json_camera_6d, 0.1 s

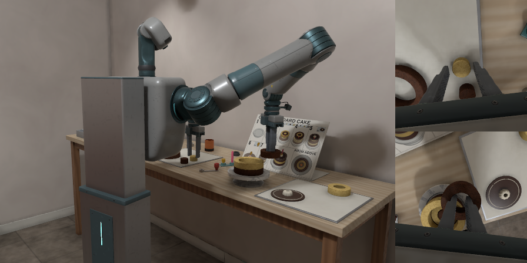R 322 89 1449, 0 99 16, 25 16 -95, 19. L -22 131 1849, -1 99 16, 69 12 -71, 56. Base. Camera 475, 1 -99 -17
{"right": {"position": [0.322, 0.089, 1.449], "rotation": [0.967, -0.043, 0.251, 0.255, 0.159, -0.954], "gripper": 0.019}, "left": {"position": [-0.022, 0.131, 1.849], "rotation": [0.720, -0.105, 0.686, 0.694, 0.121, -0.710], "gripper": 0.056}, "base": [0.000, 0.000, 0.000]}

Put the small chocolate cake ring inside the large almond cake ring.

{"right": {"position": [0.256, 0.080, 1.461], "rotation": [0.967, -0.035, 0.253, 0.255, 0.160, -0.954], "gripper": 0.022}, "left": {"position": [-0.023, 0.131, 1.849], "rotation": [0.720, -0.106, 0.686, 0.694, 0.121, -0.710], "gripper": 0.056}, "base": [0.000, 0.000, 0.000]}
